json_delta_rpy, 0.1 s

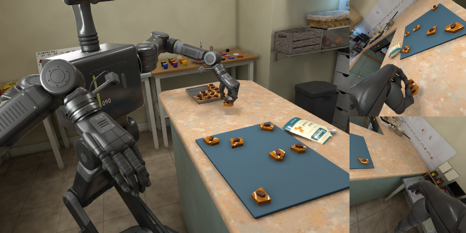R 399 -267 1133, 0 0 -100, 100 0 0, 96, tips 15 -12 123, 21 106 124, 4 106 125, -13 107 122, -28 104 102. L 239 512 967, 0 0 -100, -98 20 0, 3, tips 18 -33 107, 19 -57 109, 6 -44 63, -10 -41 57, -22 -41 51. Base. Camera 781 -538 1458, -58 69 -42, 79 60 -10

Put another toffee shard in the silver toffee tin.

{"left": {"position": {"x": -18.5, "y": 22.2, "z": -0.3}, "rotation": {"roll": 0.1, "pitch": 0.1, "yaw": -1.7}, "grip": 0.00}}
